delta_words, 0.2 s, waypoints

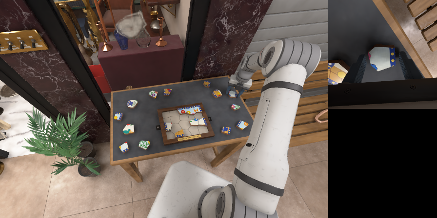R 423 717 587, 1 100 1, 93 0 -36, 59. Base. Head 26 57. Camera 739, 0 84 55, 100 0 0

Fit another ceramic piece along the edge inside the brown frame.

R right 0 ccw 1 close 17 B500500500 E499500
